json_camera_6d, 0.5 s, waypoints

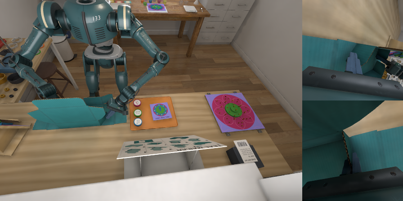R -537 113 818, -3 79 61, -99 5 -12, 2. L -262 97 823, -66 67 35, -70 -36 -62, 0. Base. Camera 774, 6 -59 -80
{"right": {"position": [-0.537, 0.113, 0.818], "rotation": [0.120, 0.610, -0.783, -0.992, 0.048, -0.115], "gripper": 0.002}, "left": {"position": [-0.262, 0.097, 0.823], "rotation": [0.291, 0.650, -0.702, -0.697, -0.359, -0.620], "gripper": 0.000}, "base": [0.000, 0.000, 0.000]}

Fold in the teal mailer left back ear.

{"right": {"position": [-0.539, 0.124, 0.834], "rotation": [0.130, 0.634, -0.763, -0.991, 0.055, -0.124], "gripper": 0.000}, "left": {"position": [-0.349, 0.113, 0.803], "rotation": [0.327, 0.522, -0.788, -0.818, -0.260, -0.512], "gripper": 0.000}, "base": [0.000, 0.000, 0.000]}
